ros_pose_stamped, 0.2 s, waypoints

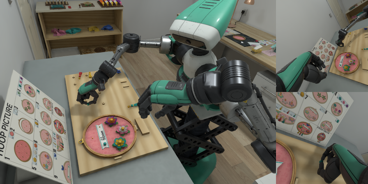R 635 10 880, 0 1 -100, 98 -19 0, 2, tips 17 34 106, 19 56 108, 7 46 63, -10 43 56, -22 42 51. L 440 382 1156, 20 -16 -97, -77 59 -26, 12, tips 15 -33 125, 21 -60 125, 4 -60 126, -12 -61 122, -28 -63 109. Base. Camera 583 724 1504, -21 -76 -61, -97 22 6
right_pose: {position: {x: 0.6353, y: 0.0096, z: 0.8801}, orientation: {x: -0.772, y: -0.636, z: -0.004, w: 0.001}}
right_gripper: {position: 0.0016}
right_thumb: {thumb_x: 0.0174, thumb_y: 0.0341, thumb_z: 0.1063}
right_index: {index_x: 0.0185, index_y: 0.0559, index_z: 0.1083}
right_middle: {middle_x: 0.0067, middle_y: 0.0456, middle_z: 0.0628}
right_ring: {ring_x: -0.0100, ring_y: 0.0425, ring_z: 0.0557}
right_little: {little_x: -0.0220, little_y: 0.0421, little_z: 0.0505}
left_pose: {position: {x: 0.4399, y: 0.3822, z: 1.1563}, orientation: {x: -0.439, y: 0.889, z: -0.118, w: 0.053}}
left_gripper: {position: 0.0120}
left_thumb: {thumb_x: 0.0147, thumb_y: -0.0333, thumb_z: 0.1247}
left_index: {index_x: 0.0210, index_y: -0.0601, index_z: 0.1253}
left_middle: {middle_x: 0.0041, middle_y: -0.0603, middle_z: 0.1256}
left_ring: {ring_x: -0.0125, ring_y: -0.0611, ring_z: 0.1218}
left_little: {little_x: -0.0275, little_y: -0.0630, little_z: 0.1093}
base: {forward: 0.0000, left: 0.0000, turn_left: 0.000}

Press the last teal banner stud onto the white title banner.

right_pose: {position: {x: 0.6160, y: 0.0619, z: 0.8796}, orientation: {x: -0.780, y: -0.626, z: -0.003, w: 0.002}}
right_gripper: {position: 0.0000}
right_thumb: {thumb_x: 0.0183, thumb_y: 0.0392, thumb_z: 0.1034}
right_index: {index_x: 0.0196, index_y: 0.0492, index_z: 0.1046}
right_middle: {middle_x: 0.0067, middle_y: 0.0448, middle_z: 0.0635}
right_ring: {ring_x: -0.0101, ring_y: 0.0428, ring_z: 0.0557}
right_little: {little_x: -0.0214, little_y: 0.0416, little_z: 0.0507}
left_pose: {position: {x: 0.4400, y: 0.3824, z: 1.1566}, orientation: {x: -0.439, y: 0.889, z: -0.118, w: 0.054}}
left_gripper: {position: 0.0121}
left_thumb: {thumb_x: 0.0146, thumb_y: -0.0329, thumb_z: 0.1246}
left_index: {index_x: 0.0210, index_y: -0.0601, index_z: 0.1256}
left_middle: {middle_x: 0.0041, middle_y: -0.0605, middle_z: 0.1257}
left_ring: {ring_x: -0.0125, ring_y: -0.0608, ring_z: 0.1218}
left_little: {little_x: -0.0273, little_y: -0.0634, little_z: 0.1093}
base: {forward: -0.0001, left: -0.0001, turn_left: 0.000}
